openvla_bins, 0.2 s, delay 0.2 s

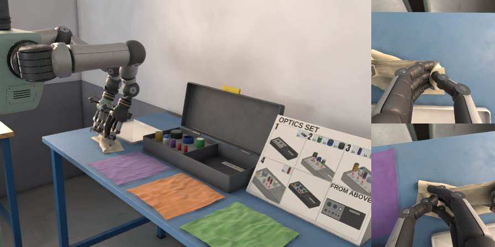R -341 57 1739, -41 91 6, -58 -31 75, 0, tips 0 0 142, 23 -2 143, 0 15 149, -23 -3 143. L -430 20 1857, -35 94 -3, -62 -20 76, 0, tips 0 5 143, 23 -8 146, 0 -12 147, -23 -6 145. Base. Camera 647, 2 -95 -30

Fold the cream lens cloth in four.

120 123 119 133 128 116 0 128 128 128 128 128 128 128 128 128 128 128 128 121 122 119 139 129 120 0 128 128 128 128 128 128 128 128 128 128 128 128 128 128 128
